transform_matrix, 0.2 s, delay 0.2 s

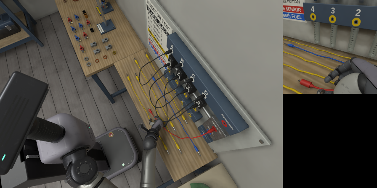R 440 -36 855, -5 69 -72, 100 3 -3, 8, tips 12 24 104, 13 54 105, 6 37 62, -8 34 55. Base. Camera 342 -254 1819, 10 38 -92, 89 -44 -8
matrix: 0.000 0.999 -0.046 0.440 0.720 0.032 0.693 -0.036 0.694 -0.034 -0.720 0.855; gripper: 0.008; thumb: 0.012 0.024 0.104; index: 0.013 0.054 0.105; middle: 0.006 0.037 0.062; ring: -0.008 0.034 0.055
base: 0.000 0.000 0.000

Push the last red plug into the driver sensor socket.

matrix: -0.012 0.998 -0.059 0.450 0.719 0.050 0.693 -0.006 0.694 -0.034 -0.719 0.838; gripper: 0.009
